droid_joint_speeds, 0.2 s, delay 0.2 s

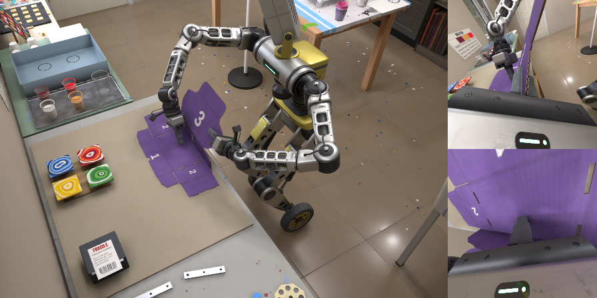R joints 104 17 -127 74 -40 46 32, 526 -18 25, 0 46 -89, 0 -89 -46, 0. L joints 78 64 -94 105 -6 41 -136, 434 99 141, 10 -99 -14, -82 0 -58, 3. Torso joints 315. Base. Camera 909 1088 1196, -33 -61 -72, -88 47 0

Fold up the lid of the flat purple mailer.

[0.00, 0.00, 0.00, 0.00, 0.00, 0.00, 0.00, 1.00, -0.09, 0.06, 0.06, 0.10, 0.00, -0.06, -0.23, 1.00, 0.000, 0.000, 0.000, 0.00]
